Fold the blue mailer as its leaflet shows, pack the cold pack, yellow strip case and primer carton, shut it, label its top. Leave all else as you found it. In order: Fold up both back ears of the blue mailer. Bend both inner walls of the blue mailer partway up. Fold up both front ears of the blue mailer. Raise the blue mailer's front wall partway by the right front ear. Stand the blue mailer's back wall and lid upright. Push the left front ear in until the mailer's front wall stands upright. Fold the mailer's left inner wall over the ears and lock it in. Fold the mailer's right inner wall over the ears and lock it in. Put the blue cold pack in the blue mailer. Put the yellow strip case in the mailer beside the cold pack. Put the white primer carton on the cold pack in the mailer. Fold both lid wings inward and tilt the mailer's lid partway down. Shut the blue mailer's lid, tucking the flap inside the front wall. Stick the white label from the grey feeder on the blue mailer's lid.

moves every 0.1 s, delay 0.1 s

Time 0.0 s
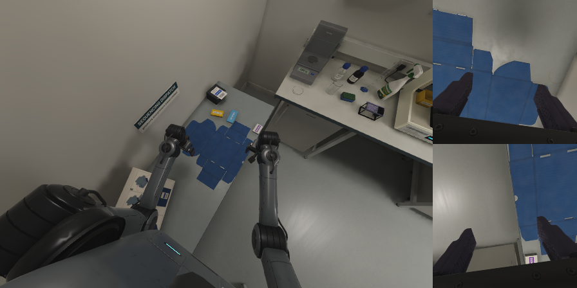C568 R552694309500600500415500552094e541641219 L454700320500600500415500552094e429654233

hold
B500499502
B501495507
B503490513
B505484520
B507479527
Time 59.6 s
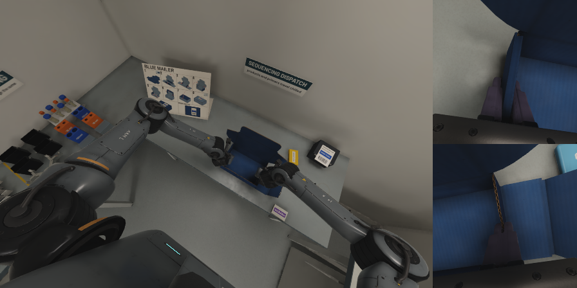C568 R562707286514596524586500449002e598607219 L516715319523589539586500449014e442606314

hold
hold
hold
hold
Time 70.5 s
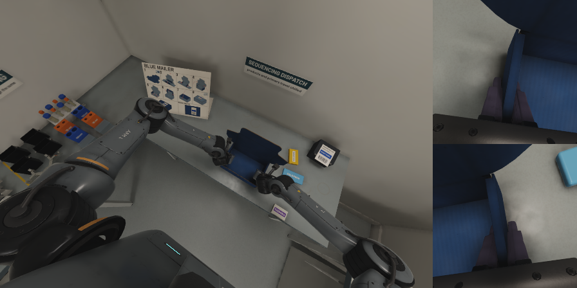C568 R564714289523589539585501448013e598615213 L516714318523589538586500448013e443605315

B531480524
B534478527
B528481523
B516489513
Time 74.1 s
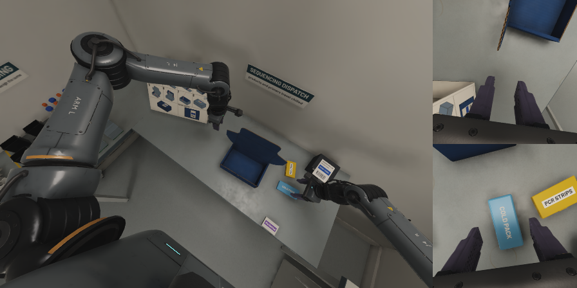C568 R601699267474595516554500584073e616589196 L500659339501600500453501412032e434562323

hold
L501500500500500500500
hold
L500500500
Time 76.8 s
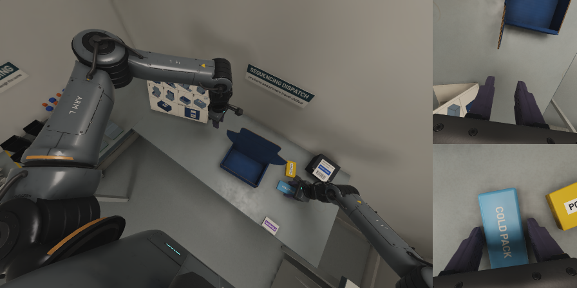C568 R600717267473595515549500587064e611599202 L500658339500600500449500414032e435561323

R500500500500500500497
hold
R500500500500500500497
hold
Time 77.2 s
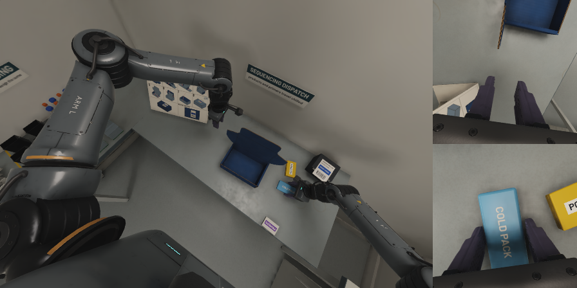C568 R600717267473595515549500587058e611599202 L500658339500600500449500414032e435561323

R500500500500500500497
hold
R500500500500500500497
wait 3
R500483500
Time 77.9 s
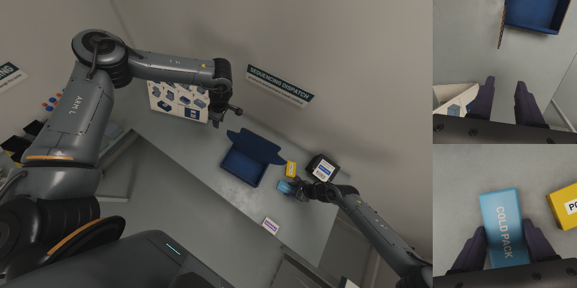C568 R600717267473595515549500587056e611599202 L500658339500600500449500414032e435561323

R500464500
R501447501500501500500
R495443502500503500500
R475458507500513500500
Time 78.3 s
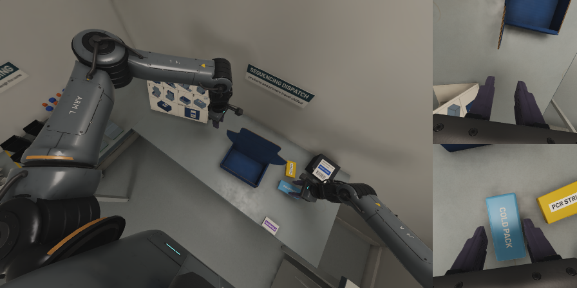C568 R599696268474595516551499586053e616587195 L500658339500600500449500414032e434561323

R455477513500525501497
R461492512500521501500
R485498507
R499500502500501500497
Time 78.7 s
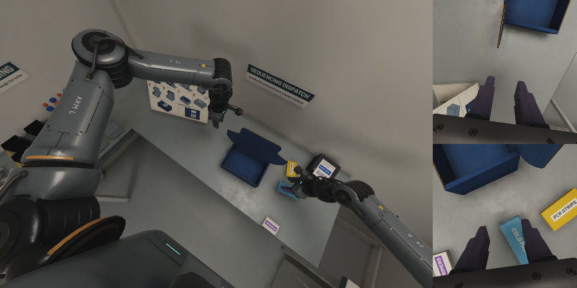C568 R586690272479595522572500570050e617588193 L500658339500600500449500414032e435561323

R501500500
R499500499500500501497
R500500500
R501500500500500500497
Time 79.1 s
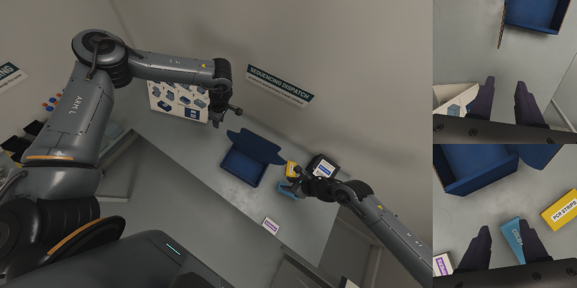C568 R586690272478595522572500570044e617588193 L500658339500600500449500414032e435561323

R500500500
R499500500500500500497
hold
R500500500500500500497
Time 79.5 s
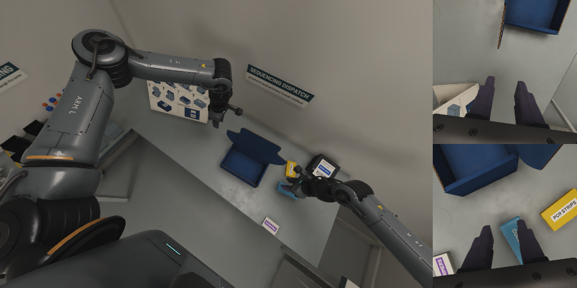C568 R586690272478595522572500570035e617588193 L500658339500600500449500414032e435561323

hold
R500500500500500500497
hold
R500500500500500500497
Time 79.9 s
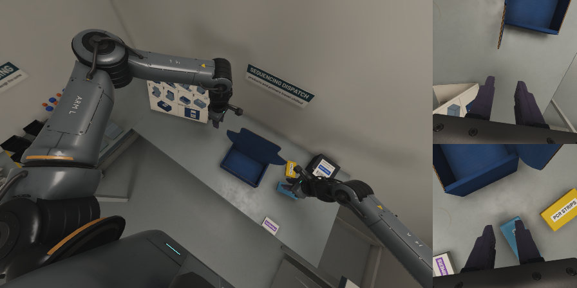C568 R586690272478595522572500570032e617588193 L500658339500600500449500414032e435561323

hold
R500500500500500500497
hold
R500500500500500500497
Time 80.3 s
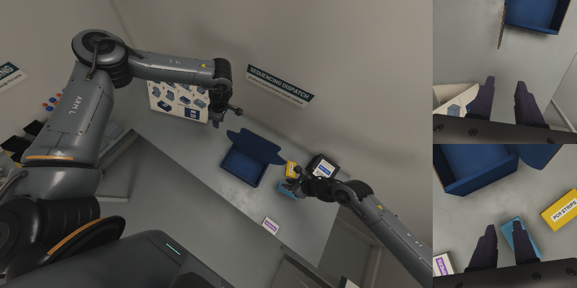C568 R586690272478595522572500570026e617588193 L500658339500600500449500414032e435561323

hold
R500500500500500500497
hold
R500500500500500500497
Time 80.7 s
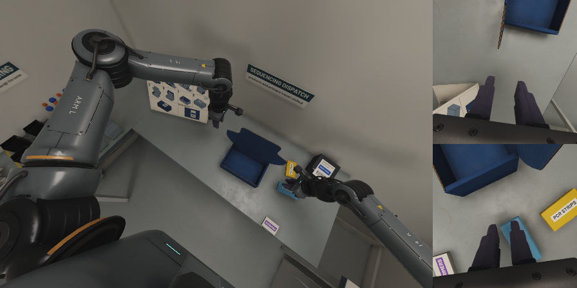C568 R586690272478595522572500570020e617588193 L500658339500600500449500414032e435561323

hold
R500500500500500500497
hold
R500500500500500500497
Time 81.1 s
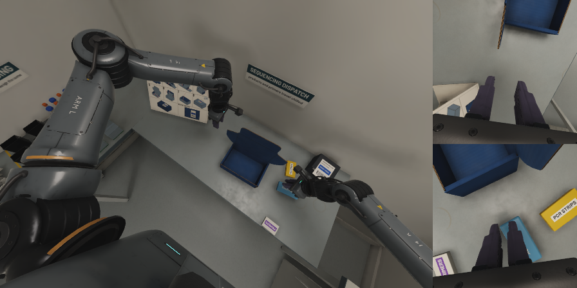C568 R586690272478595522572500570014e617588193 L500658339500600500449500414032e435561323

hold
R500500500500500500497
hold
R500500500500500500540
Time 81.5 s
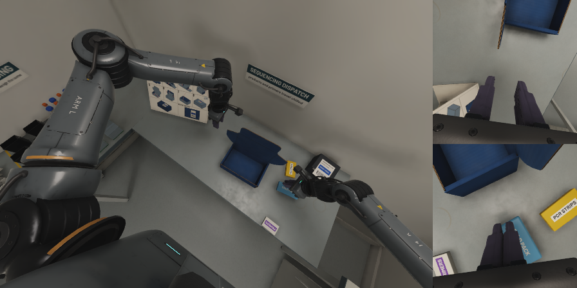C568 R586690272478595522572500570006e617588193 L500658339500600500449500414032e435561323

R502501500500508500540
R504502500500518500540
R505504499500526500540
R506505500500530500540
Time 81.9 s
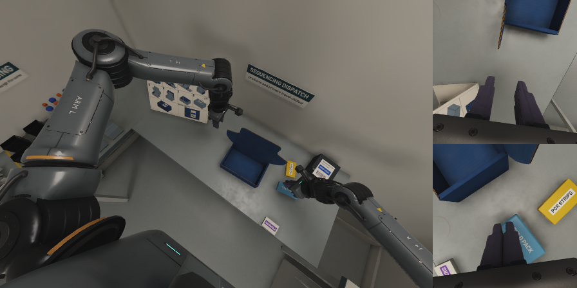C568 R587691272484595527586500551013e617590190 L500658339500600500449500414032e435561323

R506505500500532500540
R506504500500533500540
R506504499500533500540
R507505498500533500500
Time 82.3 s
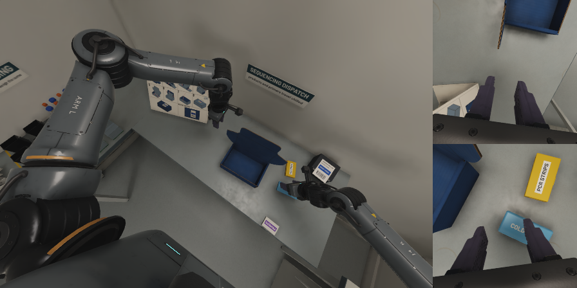C568 R590693271499595531600500503071e616593188 L500658339500600500449500414032e435561323

R507505498500533500500
R507505498500533500500
R506505498500533499500e496507511
R506505498500533499500
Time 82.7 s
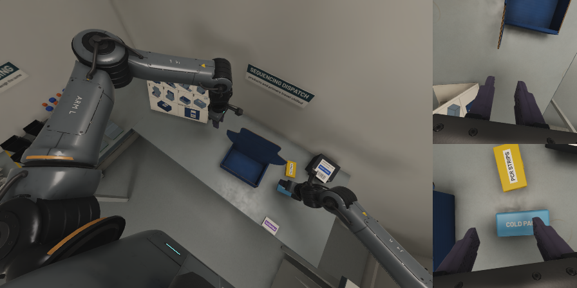C568 R593696270514595528589500454082e615597190 L500658339500600500449500414032e435561323

R506504498500532500500
R506505496500532500500
R506504496500533500500
R506505497500533500500
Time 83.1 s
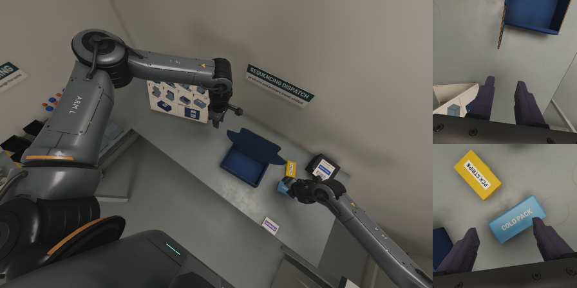C568 R596697269526595518556500417082e612602196 L500658339500600500449500414032e435561323

R506505497500533500500
R505505496499533500500
R504505496499533500500e489505522
R504504496500533500500e492495525
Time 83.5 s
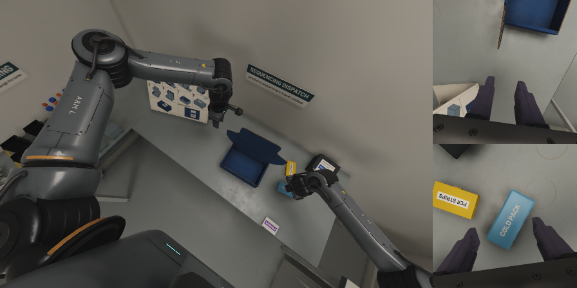C568 R598700267530595503509500400082e607606204 L500658339500600500449500414032e435561323

R504504496500532499500e494489526
R504504496500530500500e494488525
R503503497500525500500e494489521
R502502498500520500500e495491515
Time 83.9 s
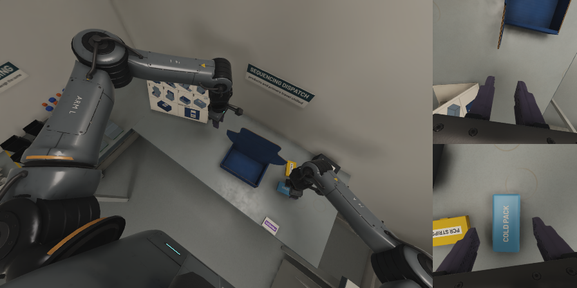C568 R600701266529595489465500406082e604601214 L500658339500600500449500414032e435561323

R501501499500512500500
hold
hold
R499501500500500500500
hold
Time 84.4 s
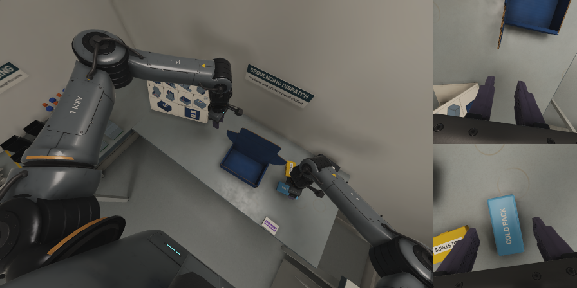C568 R600702266528595486455500411082e603600216 L500659339500600500449500414032e435561323

R500500500500500500497
R500510500e497500506
R500525501500499500500e493502510
R499530501
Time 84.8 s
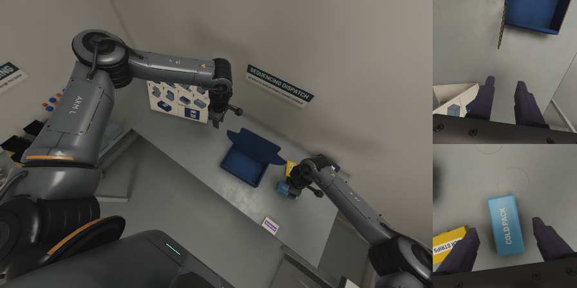C568 R600705266528595486455500411080e602601219 L500658339500600500449500414032e435561323

R499528501500499500497
R500521500
R500512501500500500497
R500505500
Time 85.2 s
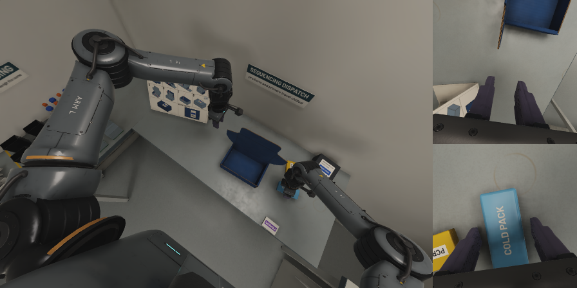C568 R600716266528595486456500410073e598605221 L500658339500600500449500414032e435561323

hold
R500500500
R500500500500500500497
hold
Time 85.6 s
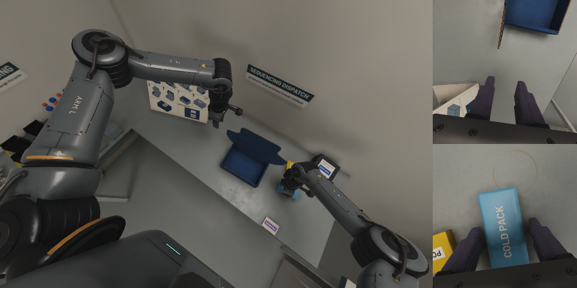C568 R600717266528595486456500410070e598606221 L500658339500600500449500414032e435561323

R500500500500500500497
hold
R500500500500500500497
hold
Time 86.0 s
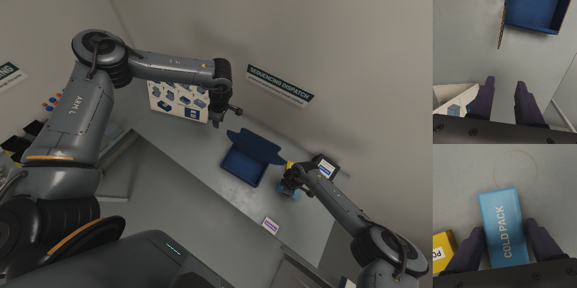C568 R600717266528595486456500410064e598606221 L500658339500600500449500414032e435561323

R500500500500500500497
hold
R500500500500500500497
hold
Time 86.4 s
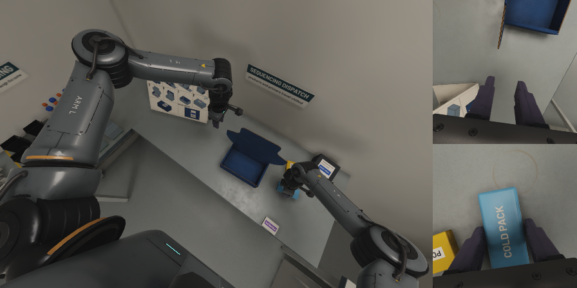C568 R600717266528595486456500410058e598606221 L500658339500600500449500414032e435561323

R500500500500500500497
hold
R500500500500500500497
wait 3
R500483500
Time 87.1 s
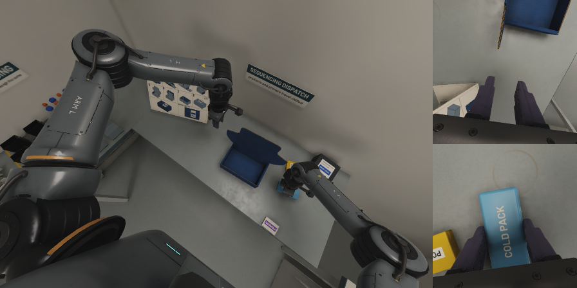C568 R600717266528595486456500410056e598606221 L500658339500600500449500414032e435561323

R500465500
R500449502501499500500e518466497
R494443504500496500500e515453506
R478454510499485500500e504459515
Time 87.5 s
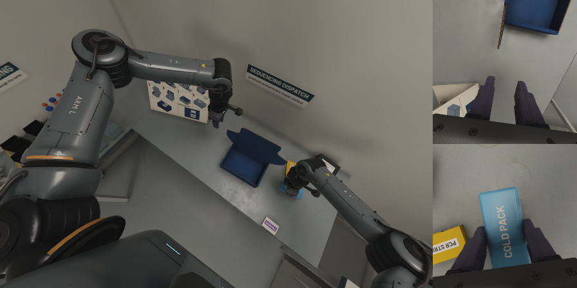C568 R598697267528595488459501409056e604592220 L500658339500600500449500414032e434561323

R460472517499474500500e494476519
R449488521499468500500e486489523
R447497522500466500500e481496525
R447500524500465500500
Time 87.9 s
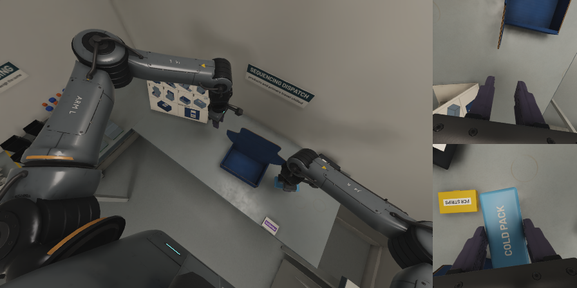C568 R581690274531595499496500400056e599585230 L500658339500600500449500414032e435561323

R447500524499465500500
R445500528500466501500
R445501532500468501500
R446501537500470500500e465498528
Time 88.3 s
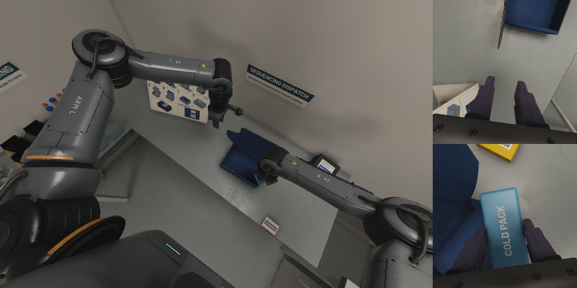C568 R557690285527595514547500412056e587586240 L500659339500600500449500414032e435561323

R448501540500472500500
R452501540500475500500
R456504535500478501500
R469510524501485501500
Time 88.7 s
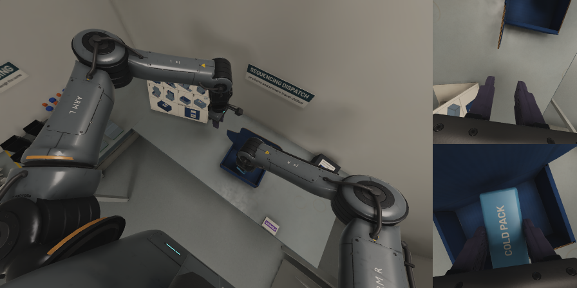C568 R535691302519595524579499438056e571586251 L500658339500600500449500414032e435561323

R484514513501492500500
R495510505
R499503501500499500500
hold
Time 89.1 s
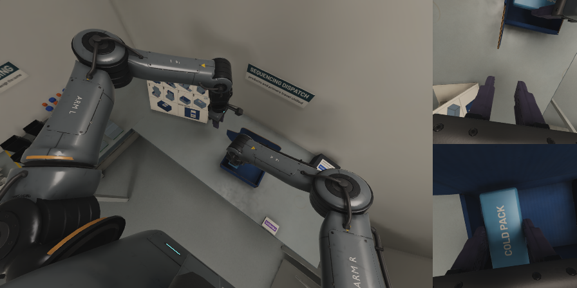C568 R528695308517595526585499448056e566588252 L500658339500600500449500414032e435561323

hold
hold
R500512502
R499525503
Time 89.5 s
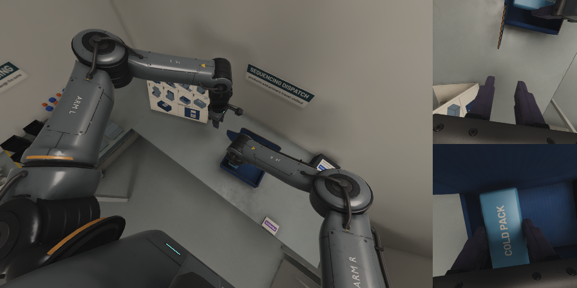C568 R528697308516595526585499448056e565590252 L500658339500600500449500414032e435561323

R498533501
R499534500
R500529500
R500522500e494519494
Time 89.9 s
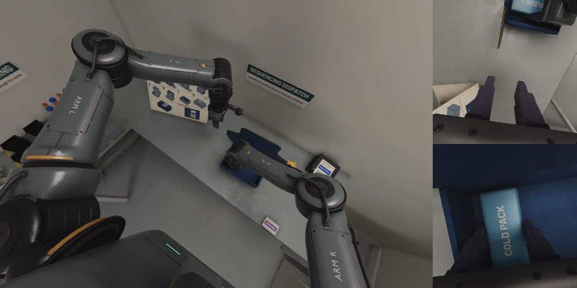C568 R528711308516595526585499448056e560599251 L500658339500600500449500414032e435561323

R500515500
R501509500
R500504500
hold
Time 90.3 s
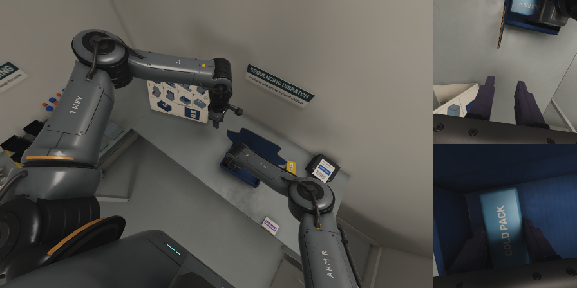C568 R528715308516595526585499448056e559603249 L500658339500600500449500414032e435561323

hold
R500500500
hold
hold
hold
R500500500500500500510
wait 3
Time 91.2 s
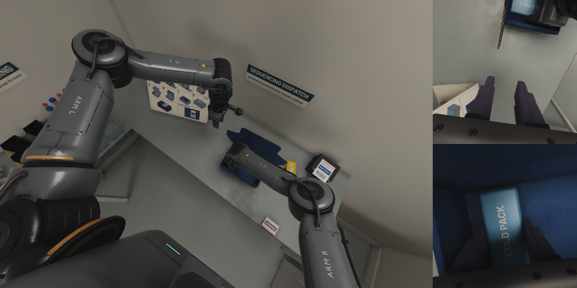C568 R528715308517595526585499448056e559603250 L500658339500600500449500414032e435561323

hold
hold
R500499500
R500486500
R500468500
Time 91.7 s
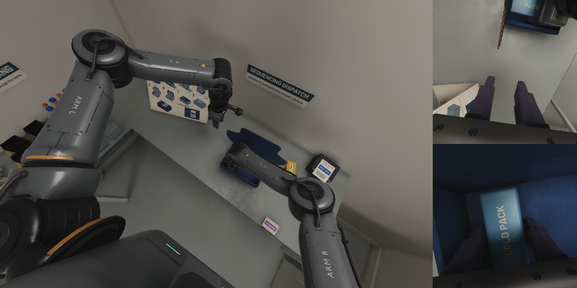C568 R528714308516595526585499448066e560601250 L500658339500600500449500414032e435561323

R504453499
R507447496
R522459486500498500500
R539478475500497500500
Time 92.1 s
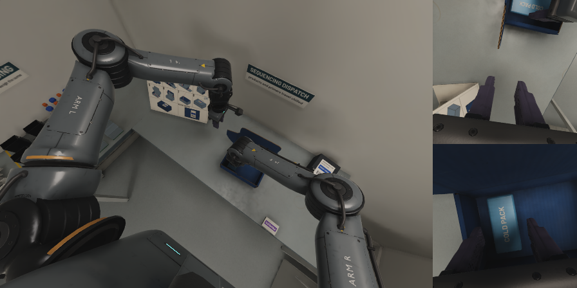C568 R530694307516595527586500449066e573589249 L500658339500600500449500414032e435561323

R551492468499496500500e551482473
R552498467499496500516e548484469
R551500467500496500500e546487464
R551501466500496500500e542488461
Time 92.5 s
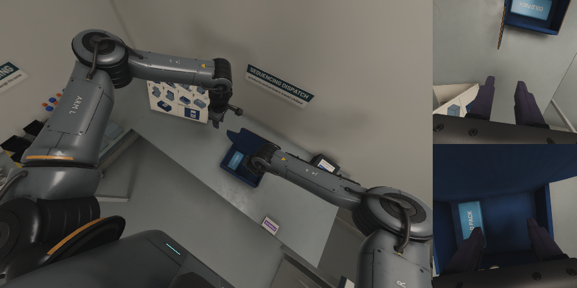C568 R554690292515595528589500454068e594582235 L500658339500600500449500414032e435561323

R552501466499496500500
R552500468500496500500
R551500468500496501500e534495446
R551500469500496501500e528499444
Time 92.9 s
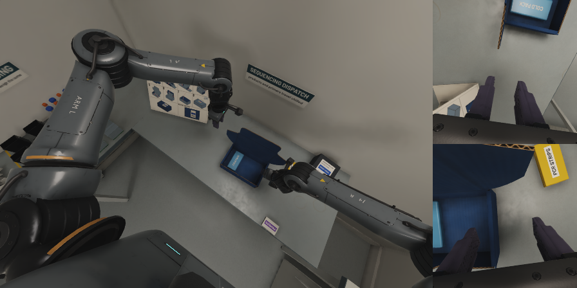C568 R575690279513595528591500459082e611578215 L500658339500600500449500414032e434561323

R551501485500495500500
R550500508500495500500
R545499532500496500500
R538499545500496500500
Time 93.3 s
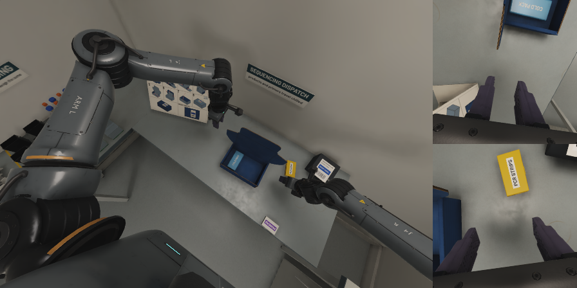C568 R599690279510595529594500467082e615577205 L500659339500600500449500414032e435561323

R530507546500496500500
R526517541500497499500
R516525525500498499500
R506528510
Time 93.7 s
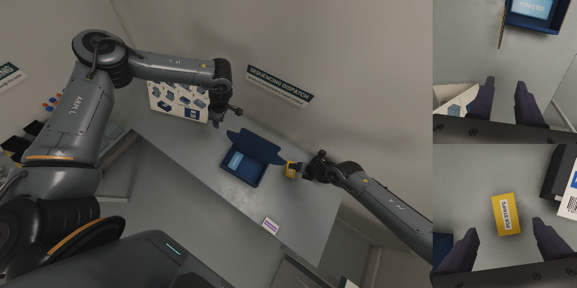C568 R610697296509595529596500471082e608583217 L500658339500600500449500414032e435561323

R501520501
R500508499
hold
hold
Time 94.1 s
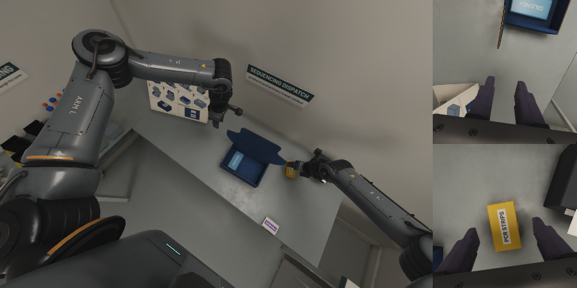C568 R611702297509595529596500472082e606587219 L500658339500600500449500414032e435561323

R498515500500500500497
R496529500
R495532499
R499526500e490522503
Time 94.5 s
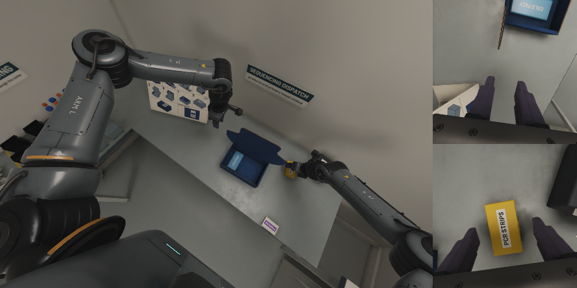C568 R610710297509595529596500471079e603594221 L500658339500600500449500414032e435561323

R501517500500500500497
R500510500
R500504500500500500497
R500501500
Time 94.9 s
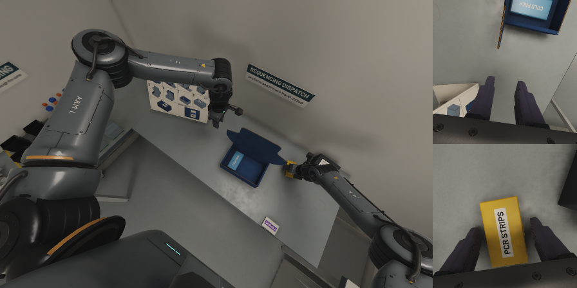C568 R609717297509595529596500472073e600598222 L500658339500600500449500414032e435561323

R501499500500500500497
hold
R500500500501500500497
hold
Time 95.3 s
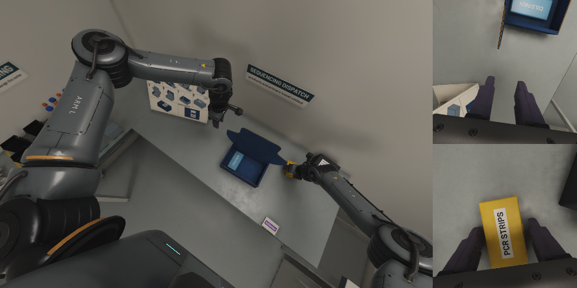C568 R610717297509595529596500472067e601598222 L500658339500600500449500414032e435561323

R500500500500500500497
hold
R500500500500500500497
hold
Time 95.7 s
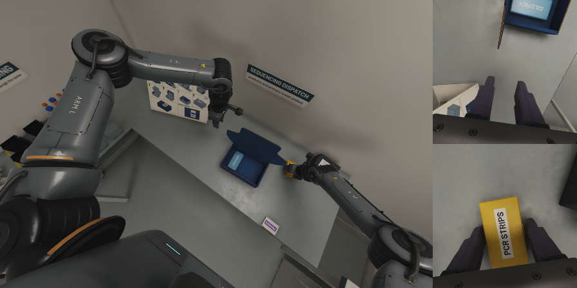C568 R610717297509595530596500472061e601598222 L500658339500600500449500414032e435561323

R500500500500500500497
hold
R500500500500500500497
R500500500
